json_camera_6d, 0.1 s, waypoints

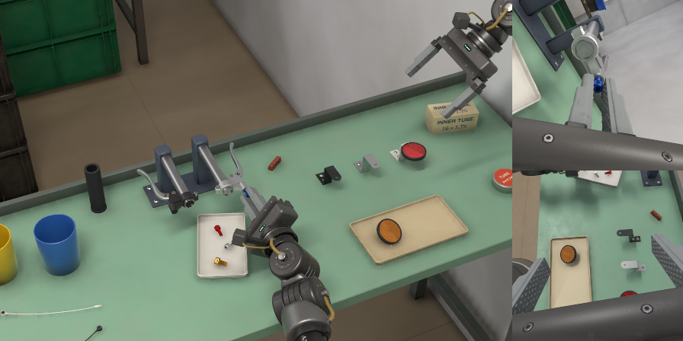R 335 -154 1645, -69 66 28, -47 -71 52, 110. L -13 52 1693, -40 -59 70, 56 -76 -33, 11. Camera 1305, 0 -73 -68
{"right": {"position": [0.335, -0.154, 1.645], "rotation": [-0.547, -0.228, -0.805, -0.469, -0.713, 0.520], "gripper": 0.110}, "left": {"position": [-0.013, 0.052, 1.693], "rotation": [-0.731, -0.261, -0.631, 0.555, -0.765, -0.327], "gripper": 0.011}}

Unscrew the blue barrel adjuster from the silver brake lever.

{"right": {"position": [0.335, -0.154, 1.645], "rotation": [-0.547, -0.228, -0.806, -0.469, -0.713, 0.520], "gripper": 0.110}, "left": {"position": [-0.011, 0.052, 1.695], "rotation": [-0.914, 0.326, -0.243, -0.087, -0.739, -0.668], "gripper": 0.000}}
